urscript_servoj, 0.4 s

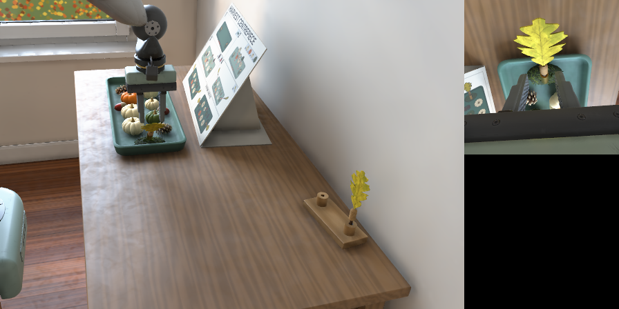R joints 17 30 -55 113 30 53 94, 261 -397 103, -1 0 -100, 2 100 0, 36. Torso joints 390. Camera -767 -252 635, 81 -28 -52, -29 -96 6
servoj([0.2994, 0.5253, -0.9553, 1.9712, 0.5320, 0.9221, 1.6329])
rq_move(171)
set_torso([0.390])

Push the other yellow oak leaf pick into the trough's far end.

servoj([0.3543, 0.5613, -0.9845, 1.7730, 0.3577, 1.0785, 1.5231])
rq_move(165)
